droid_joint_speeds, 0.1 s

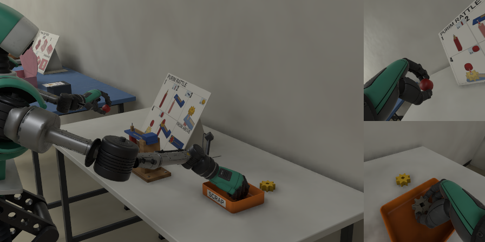R joints 75 38 -87 71 28 -47 119, 716 -230 780, 41 36 -84, 66 -75 1, 22, tips 15 21 124, 15 71 125, 6 45 62, -10 42 56, -22 42 51. L joints 104 101 -123 126 -20 -58 110, 489 491 913, 58 36 -73, -62 -38 -68, 24, tips 15 -27 124, 24 -66 126, 7 -67 125, -10 -43 56, -22 -42 51. Torso joints 218. Base. Camera -16 -1459 1484, 38 87 -31, 91 -41 -2

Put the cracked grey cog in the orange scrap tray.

[0.05, 0.03, 0.02, 0.07, 0.04, -0.07, -0.04, 0.75, 0.000, -0.020, 0.001, 0.000, 0.000, 0.000, 0.000, 0.000, 0.000, 0.000, 0.000, 0.000, 0.000, 0.000, 0.000, 0.00, 0.01, 0.00, 0.00, -0.01, 0.01, 0.00, 0.91, 0.000, 0.000, 0.000, 0.000, 0.000, 0.000, 0.000, 0.000, 0.000, 0.000, 0.000, 0.000, 0.000, 0.000, 0.000, 0.000, 0.000, 0.000, 0.00]
